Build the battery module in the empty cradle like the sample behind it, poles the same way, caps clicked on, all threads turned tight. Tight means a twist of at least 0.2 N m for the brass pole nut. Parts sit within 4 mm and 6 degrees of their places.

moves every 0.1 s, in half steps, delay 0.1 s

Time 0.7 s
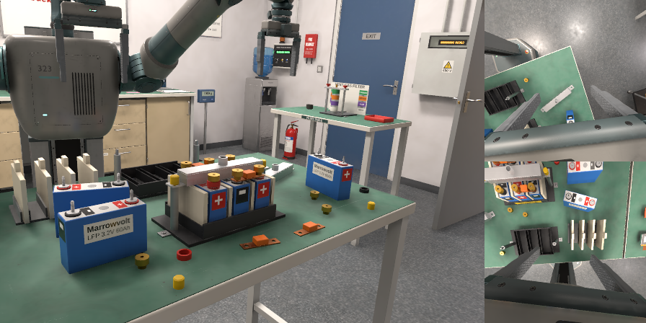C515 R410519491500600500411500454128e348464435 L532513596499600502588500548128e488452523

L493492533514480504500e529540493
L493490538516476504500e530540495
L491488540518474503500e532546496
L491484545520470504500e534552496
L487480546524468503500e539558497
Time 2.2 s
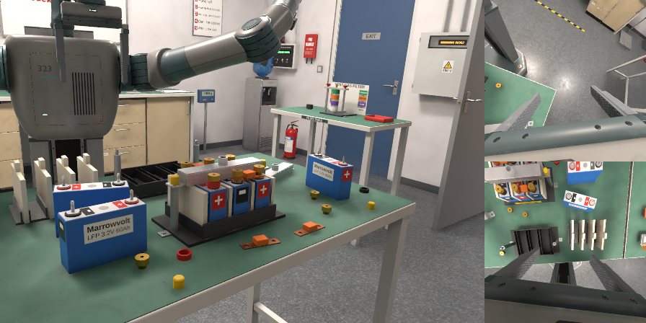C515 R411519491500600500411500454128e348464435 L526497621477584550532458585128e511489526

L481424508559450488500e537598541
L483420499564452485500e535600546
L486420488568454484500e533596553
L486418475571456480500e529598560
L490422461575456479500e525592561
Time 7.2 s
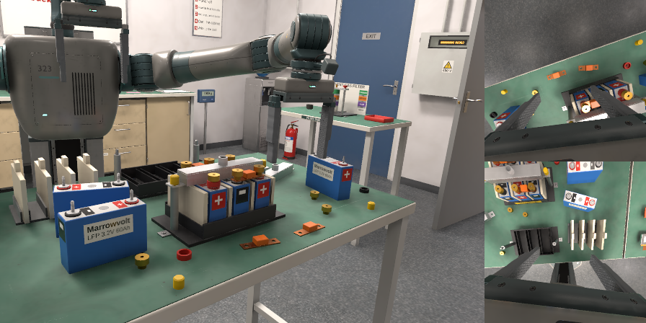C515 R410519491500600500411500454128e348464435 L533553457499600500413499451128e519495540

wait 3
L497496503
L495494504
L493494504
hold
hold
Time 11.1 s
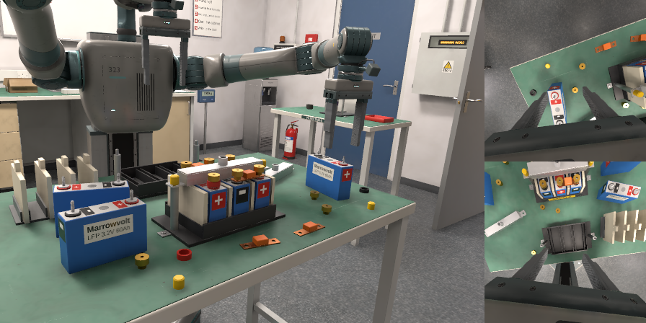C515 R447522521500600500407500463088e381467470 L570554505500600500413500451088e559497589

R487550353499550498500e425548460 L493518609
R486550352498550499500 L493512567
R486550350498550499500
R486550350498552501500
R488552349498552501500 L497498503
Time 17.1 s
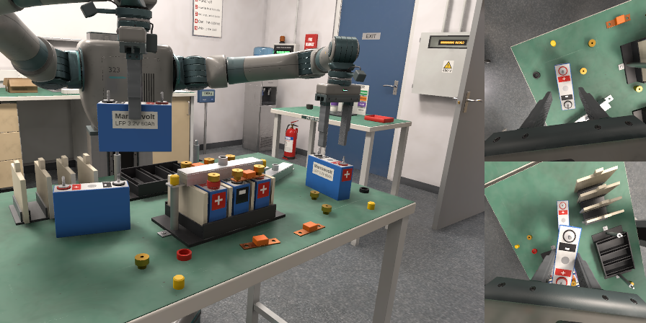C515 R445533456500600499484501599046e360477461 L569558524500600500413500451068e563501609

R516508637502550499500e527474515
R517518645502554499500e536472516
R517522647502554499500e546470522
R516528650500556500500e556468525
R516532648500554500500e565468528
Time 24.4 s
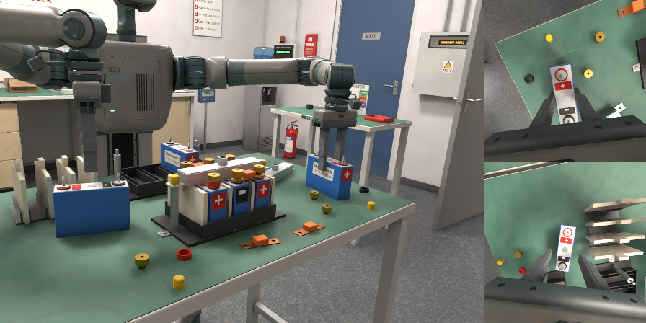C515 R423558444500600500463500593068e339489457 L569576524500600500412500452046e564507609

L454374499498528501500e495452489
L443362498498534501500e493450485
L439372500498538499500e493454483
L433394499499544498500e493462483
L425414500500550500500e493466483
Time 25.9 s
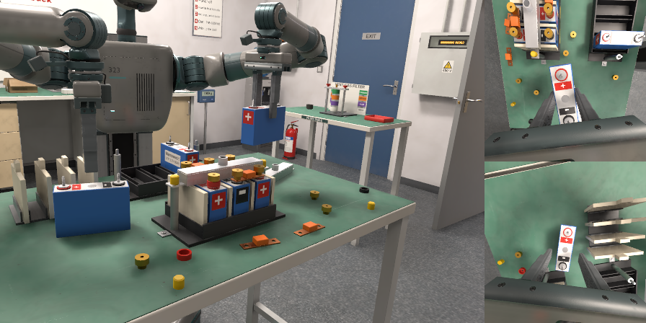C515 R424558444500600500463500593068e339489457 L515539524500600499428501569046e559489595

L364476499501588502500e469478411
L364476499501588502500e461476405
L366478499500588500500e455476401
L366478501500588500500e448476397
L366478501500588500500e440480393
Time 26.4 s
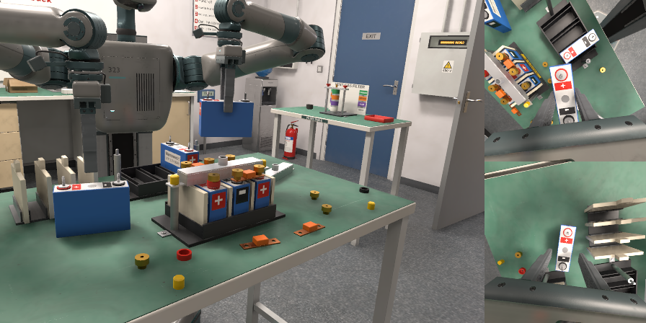C515 R423558444500600500463500593068e339489457 L488536524500600500484500599046e552484577

L365478501501586502500e432480393
L371484502500582500500e428486394
L381490501500578500500e429490403
L396504500500570500500e433502412
L408516501500560500500e443514421
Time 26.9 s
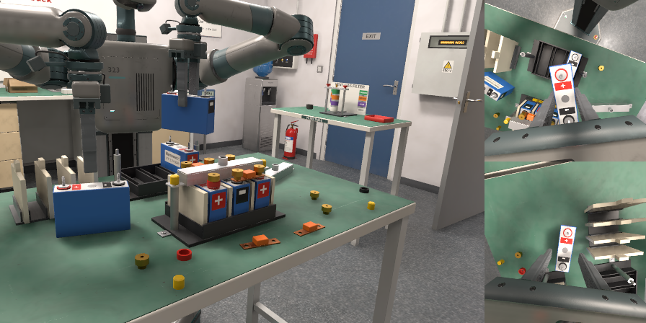C515 R423558444500600501463500593068e339489457 L461534523500600500544500590046e538480555

L425532502501548502500e451526433
L440546502500540500500e459536441
L457560503500530500500e473546454
L470570503500522500500e480552462
L480580504e494560473
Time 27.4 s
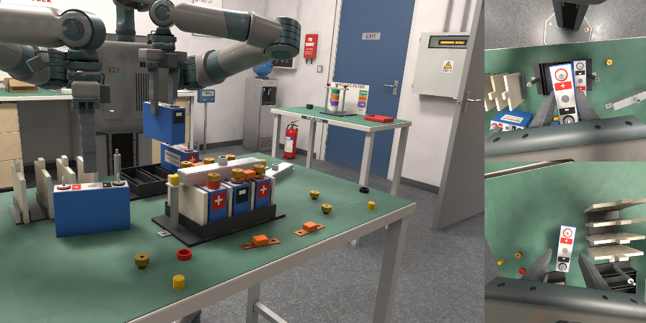C515 R423558444500600501463500593068e339489457 L446543523500600500573500568046e528485541

L489586503e500566479
L495578504500502500500e502560485
L499560504e506550492
L499532504e505530496
Le504510501
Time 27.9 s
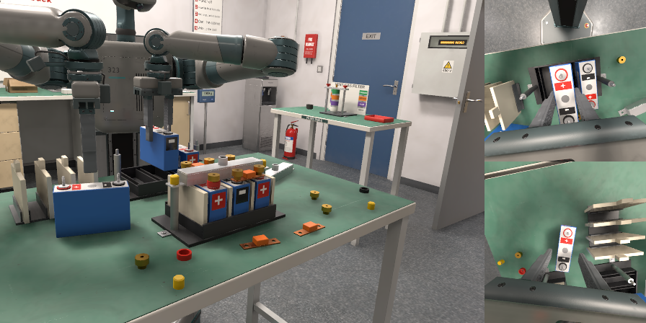C515 R423558444500600501463500593068e339489457 L443561523499600500577501564046e526498536

hold
hold
L501490502
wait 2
L501490504
L503492503
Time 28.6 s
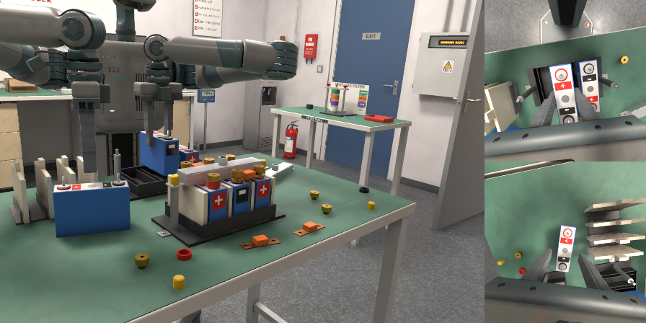C515 R423558444500600501463500593068e339489457 L443564523500600500577500564046e526499535

hold
L503492503
hold
hold
hold
hold
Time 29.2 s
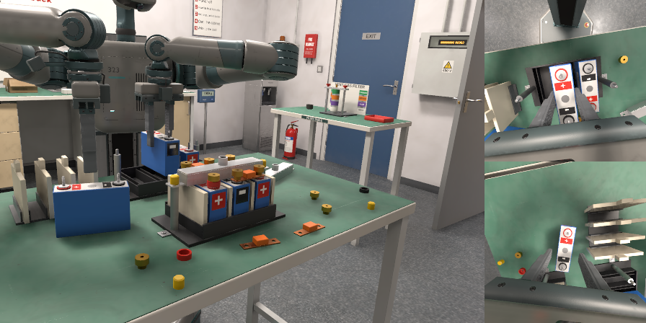C515 R423558444500600501463500593068e339489457 L443564523500600500577500564046e527500536

L501494502
L501498502499500498500
L501504504
L499506504
L499506504
L499504502
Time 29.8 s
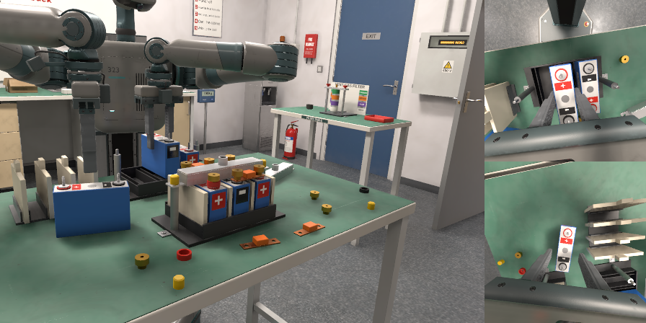C515 R423558444500600501463500593068e339489457 L444566523500600500577500564046e527501535

L501504502
L499504502
L499504504
L499506504
L501506504
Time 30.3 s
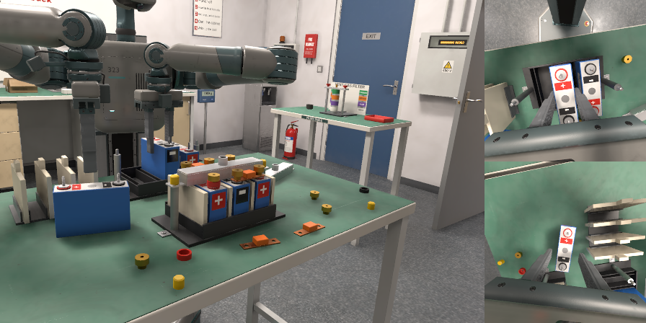C515 R423558444500600501463500593068e339489457 L443569523500600500577500564046e527503535

L501506502
L501504502
L499504502
L499504502
L499504504e502506501
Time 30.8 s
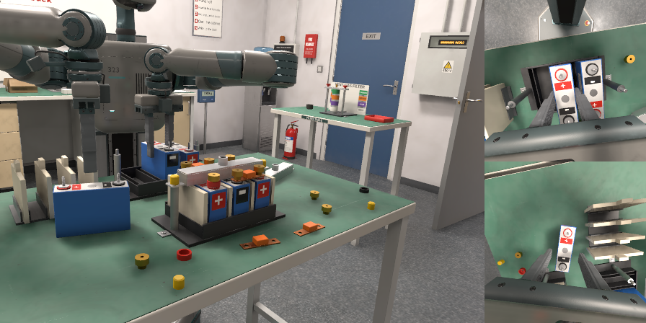C515 R423558444500600501463500593068e339489457 L443572523500600500577500564046e527506535

L501502504e501504502
L501500504e501502502
Le501500502
L499502502500500500510
L499500502500500500506
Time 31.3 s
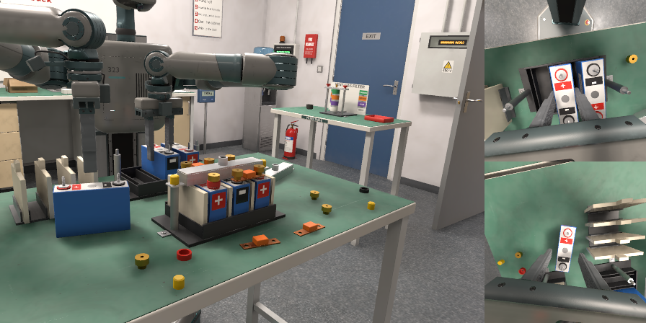C515 R423558444500600501463500593068e339489457 L444574523500600500577500564050e527507534

hold
hold
hold
hold
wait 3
R501524502 L501470502
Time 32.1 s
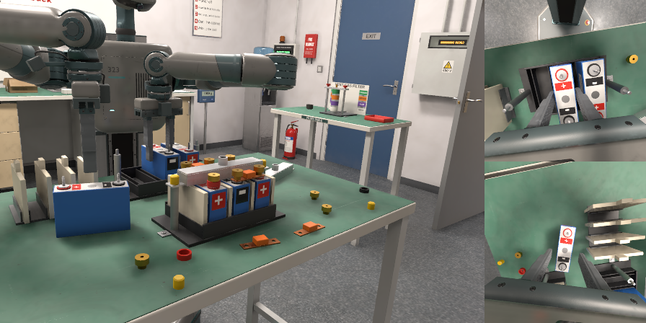C515 R423558444500600501463500593068e339489457 L443574523501600500577500564052e527507534

R499550502e505522494 L501442502500498500500
R499576502498500501500 L504424499498492501500
R499582502 L507426496500484500500e507442517
R501572504 L516436491500468500500
R501554504 L524442482500450500489
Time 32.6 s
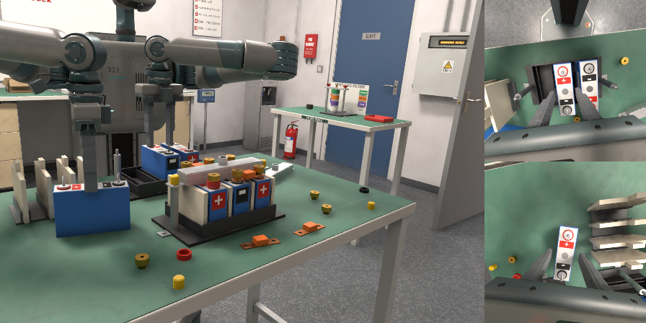C515 R423571444500600500463500593068e339494456 L444563523500600500574500568052e527500536

R501530504 L534452475500428500500
R501512502500498500460 L543458468500412500500
L548468465500402500500
R501500502 L549474462500396500500e526470536
R499500504500500500500 L550482460500394500500
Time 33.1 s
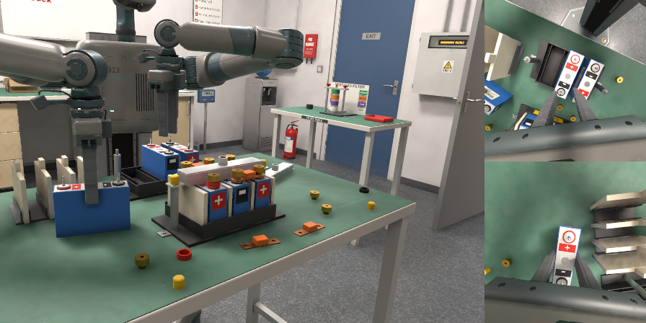C515 R423576444500600500463500593046e339498455 L452554516500600500526500597041e531491542

L550484460499394498500
L550490460499394498500
L549490460498394499500
L549492460498392501500e514482525
L549492460498392501500
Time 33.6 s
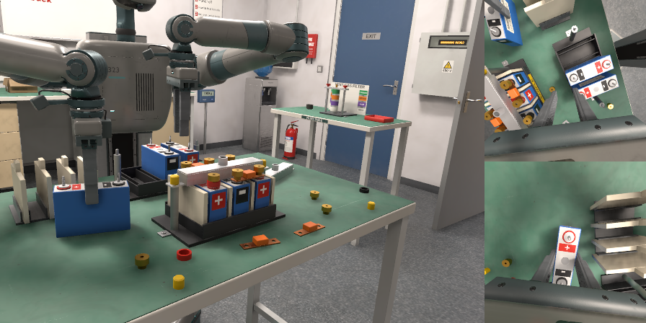C515 R423576444500600500463500593046e339498455 L462552507500600501451499587041e535486548

L550492460500392500500
L550492460499394498500
L550494460499394498500
L549492460498394499500
L550492460498392499500e501484510
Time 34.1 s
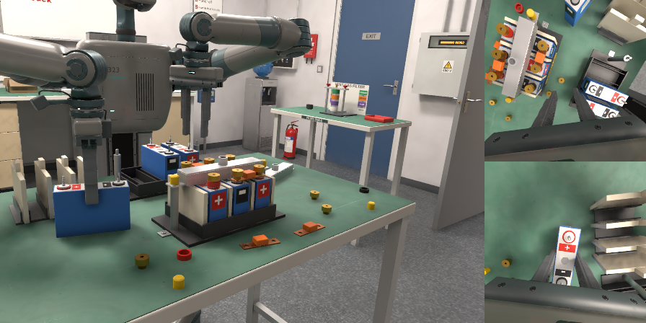C515 R423576444500600500463500593046e339498455 L473551498500600501404500528041e537483552

L550492460498392499500e498480509
L550492460500392500500
L549492460500394500500
L549492460500394500500
L549492460499394498500
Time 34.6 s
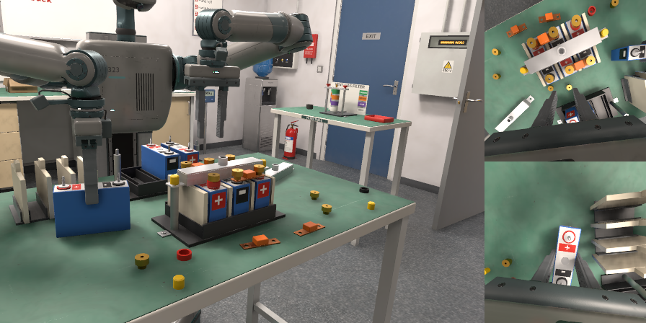C515 R423576444500600500463500593046e339498455 L483549489499600501412500452041e538479555

L550490460499392498500
L550490460499392498500
L550490460499394498500
L549492460499394498500e485484492
L549492460499394498500
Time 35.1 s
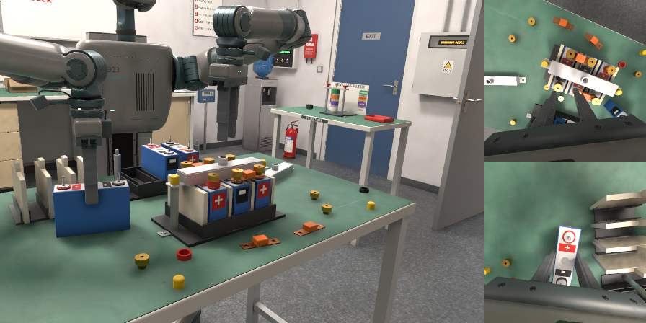C515 R423576444500600500463500593046e339498455 L494548480499600501471501404041e536477554

L547490463498396499500
L542490466498410499500
L534492475500428500500
L521494485500454500500
hold
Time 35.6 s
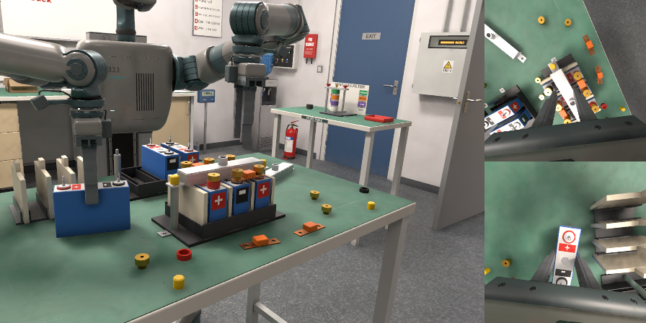C515 R423576444500600500463500593046e339498455 L502547473499600500536501407041e533474553

hold
L501498502
hold
hold
R500478508500496500500
R501454516500490500500
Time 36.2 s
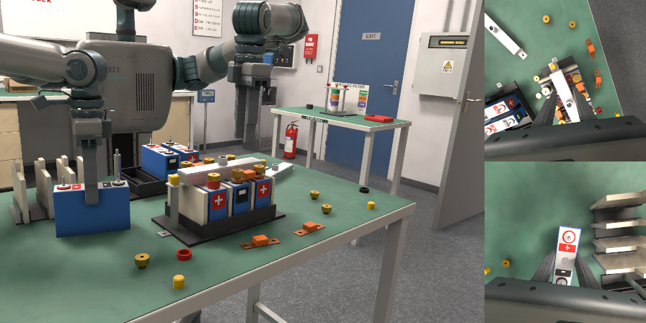C515 R423576444500600500463500593046e339498455 L503546472499600500542500409041e533474552

R504414534500476500500
R509378550498464499500
R508360562498454499500e505432515
R508368567499452498500e507438515
R508386569500448500500e510446514
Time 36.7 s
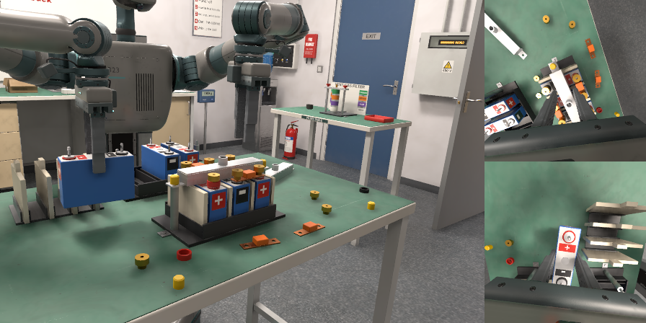C515 R424559452500600500444500583046e339490457 L503546472499600500542500409041e533473553

R509406572500444500500e514458510
R510422583500436500500e517464509
R511432593500430500500e521470508
R512442607500420500500e527474506
R512454615500414500500e533480505
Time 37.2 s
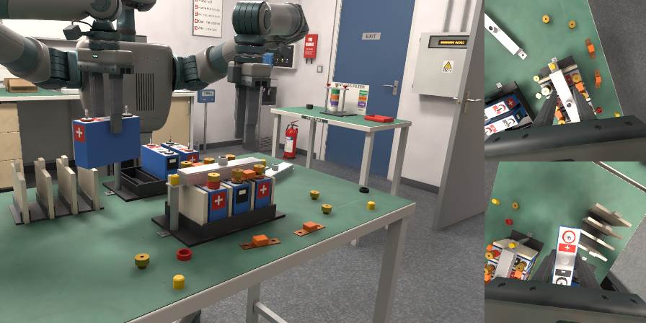C515 R426543468500600500414500550046e341481459 L503547472499600500542501409041e533474552

R513466619500408500500e540486502
R514478621500408500500e551492501
R513490619500408500500e556498500
R513502617502412499500e560504498
R511516605502420499500e560512497
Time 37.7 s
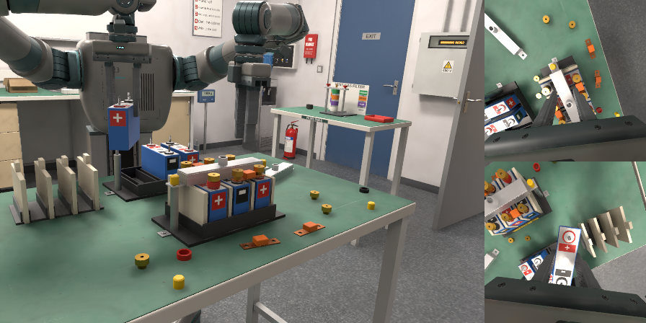C515 R429539492500600499401500486046e349478460 L503546472499600500542501409041e533474552

R509528591502432499500e557520495
R507540571500446500500e553528494
R504552555500460500500e544536493
R505572543500468500500e538548488
R502586535501474502500e538560486
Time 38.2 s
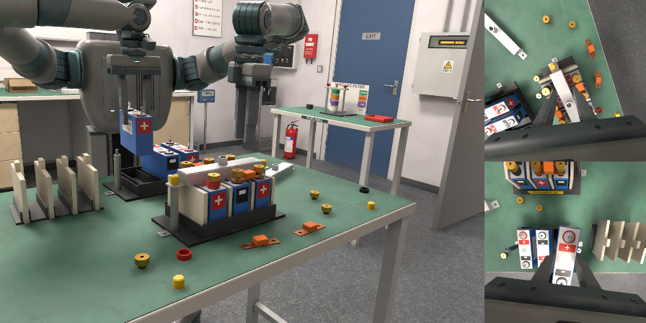C515 R431548508501600500416500446046e361481459 L504547472499600500542501409041e533474552

R500584527501480502500e534562488
R499566519501486502500e522550489
R499536511e508528493
R498512507e501514496
Re499506498
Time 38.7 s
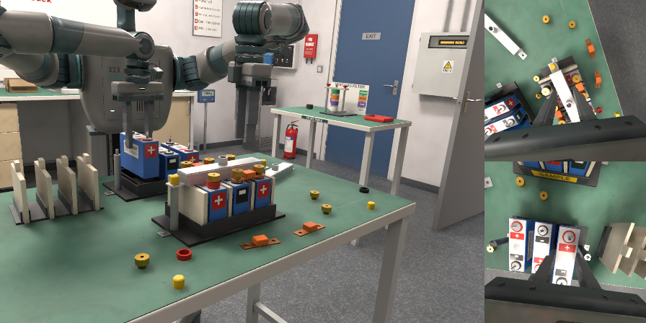C515 R431564512500600500423500436046e368492457 L504547472499600500542501409041e533474552

Re498502499
Re496498499
hold
hold
R499492502
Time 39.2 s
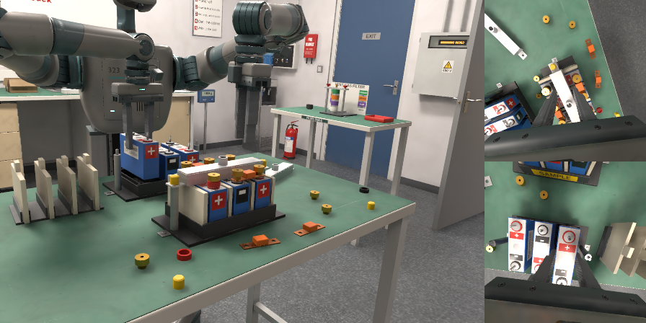C515 R431564513500600500423500436046e368493457 L504547472499600500542501409041e533474552

R498496501502500499500
R498502501
R498504499e493512496
R498506501e497508497
R498504501e498504499
R499506502e499508498
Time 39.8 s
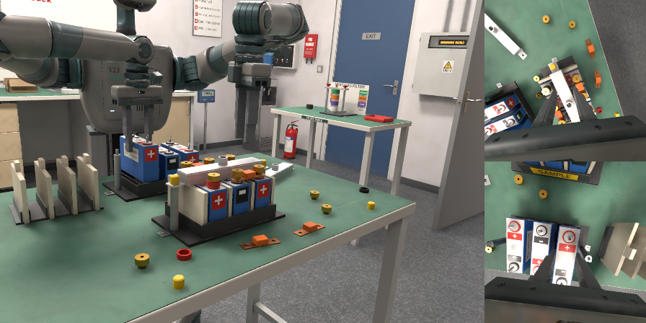C515 R431566512500600501423501436046e367495457 L503546472499600500542500409041e533474552

R499504502e500506500
R499504502e499510498
R499504502e499510498
R499506502e499510498
R499506502e499510498
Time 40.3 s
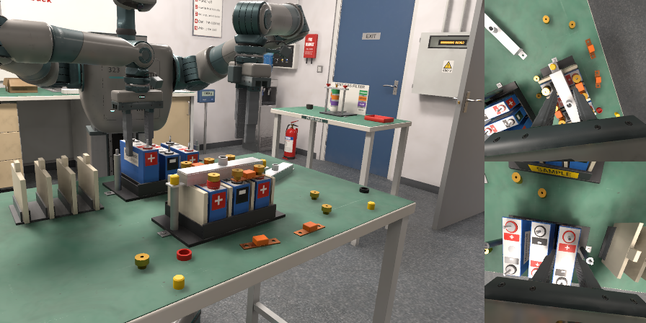C515 R431569512500600501423501436046e368497456 L504547472499600500542501409041e533474552

R499506502e500506500
R499504502e500506500
R499504502e500506500
R499504502e499512498
R499504502e499512498
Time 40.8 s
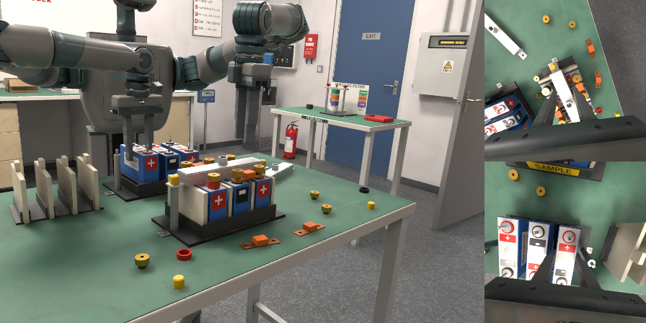C515 R431572512500600501423501436046e368499456 L504547472499600500542501409041e533474552

R497502503e498508499
R497498503e498502501
R499496502e498498501
R499502502500500500510e498502499
R499502502500500500506
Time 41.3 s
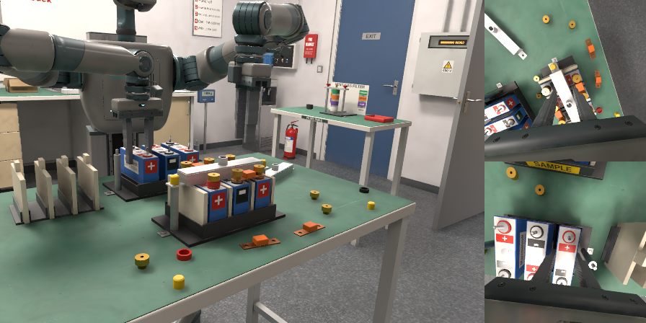C515 R431574512500600501423501436046e368500456 L503547472499600500542501409041e533474552

hold
hold
hold
R498498501
hold
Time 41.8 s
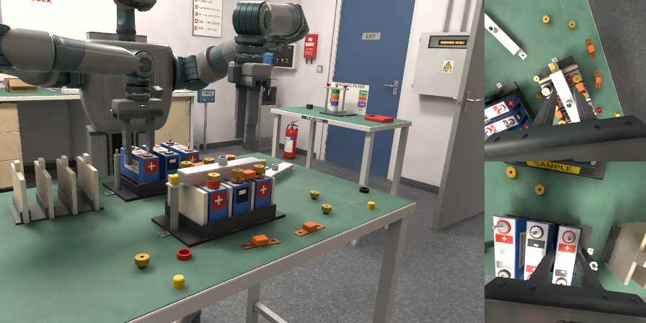C515 R431575512500600501423501436052e368500456 L503547472499600500542500409041e533474552

hold
R499472502
R498446501
R493426496
R484426488500502500500
R470434476
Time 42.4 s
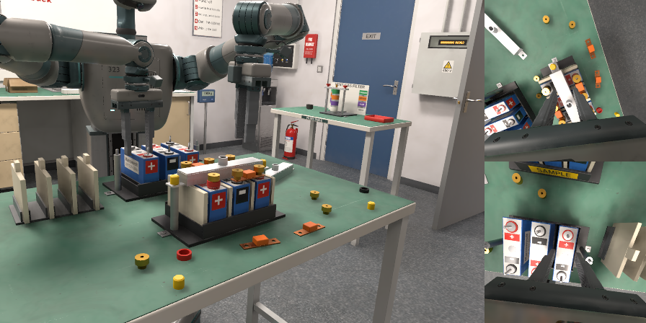C515 R431566512500600501423501436052e367496456 L504546472499600500542500409041e533474552

R459442462500502500476
R439456445500502500500e401482499
R422466428
R404480412500504500500
R395490402
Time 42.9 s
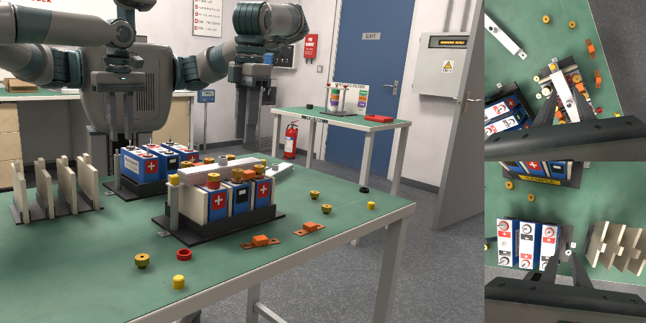C515 R420556501501600501422501437028e351490456 L504547472499600500542500409041e533474552

R389498396498504501500e338534518
R388500394e345534528
R388502394499504502500e354532536
R389502396499504502500e366536541
R390504398499504502500e378532545
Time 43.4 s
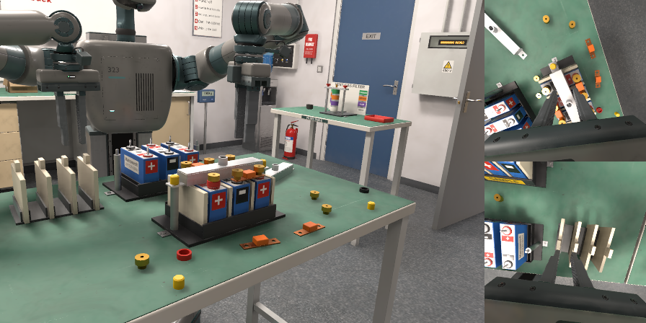C515 R397556479501600501421501439028e317497460 L503546472499600500542500409041e533474552

R393506401
R407506413498504501500
R427504432
R456502459
hold
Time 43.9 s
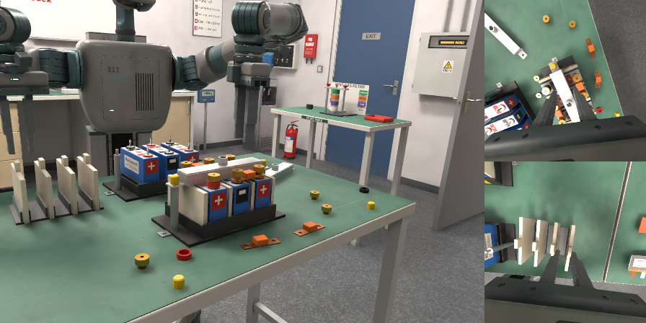C515 R377557461501600501419502441028e294503470 L503546472499600500542500409041e533474552

R497498497
hold
hold
hold
hold
hold
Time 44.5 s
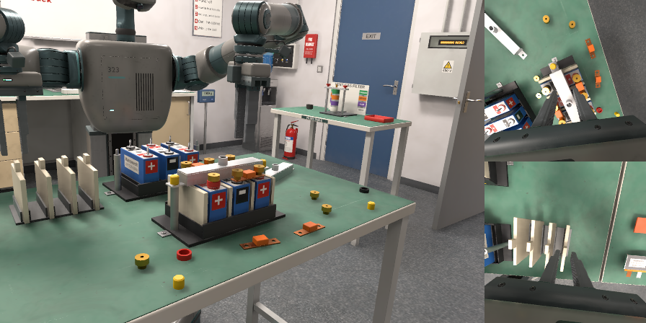C515 R376558459501600500419501441028e292504471 L503546472499600500542500409041e533474552

R506496505
hold
hold
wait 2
R501520502499500502500
R501542502
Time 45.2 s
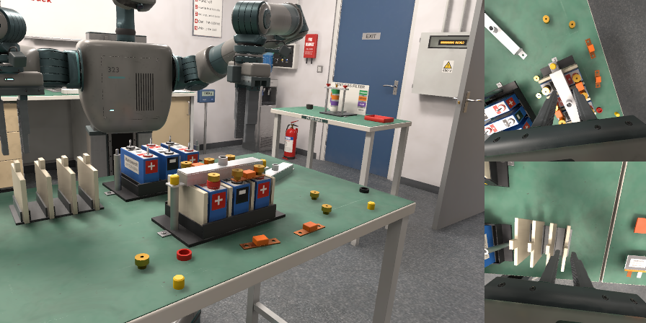C515 R376557459501600500419501441028e293504471 L503546472499600500542500409041e533474552

R501552502
R501542502
R501524502
R501512504
hold
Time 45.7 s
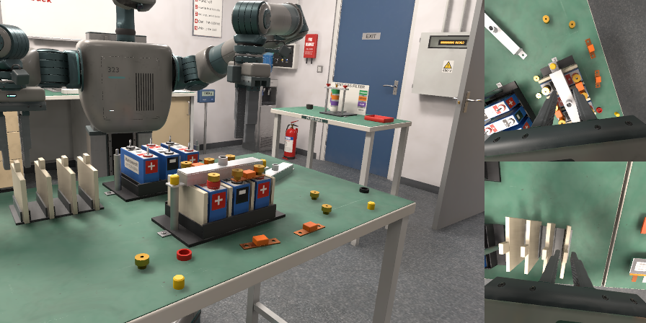C515 R376566459499600500419500441028e293507470 L503546472499600500542500409041e533474552

hold
hold
R501498502500500500472
hold
hold
hold
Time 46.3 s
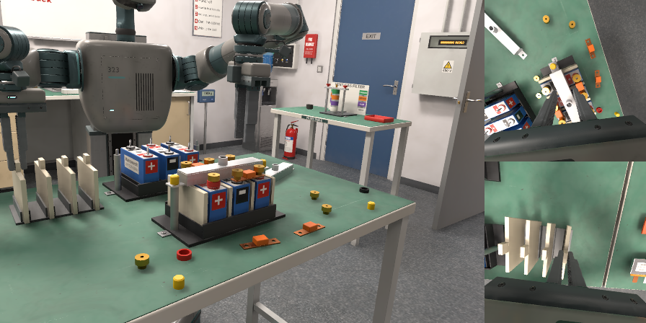C515 R377566459500600500419500441009e293507470 L503546472499600500542500409041e533474552

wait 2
R501468502e504482499
R501434502
R501392504
R502370508
R507368510
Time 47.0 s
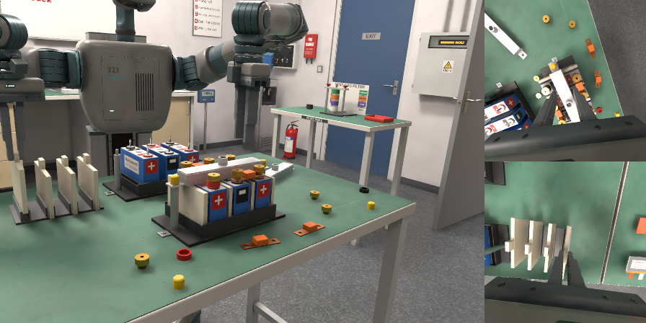C515 R376558459500600500419500441009e294504470 L503546472499600500542501409041e533474552

R515382516e531442493
R525402528498498501500
R536416537
R547432551
R558446560500498500500
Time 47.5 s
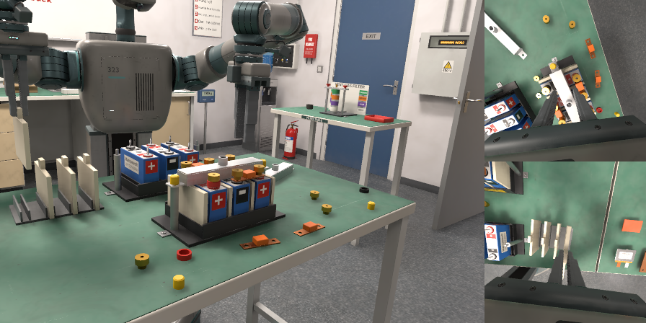C515 R380535463500600499420499441009e299492469 L503546472499600500542500409041e533474552

R571464575
R585474587502496499500e587452478
R598482602e604448477
R606486610502496499500e619444480
R607490612500496500500e629446484
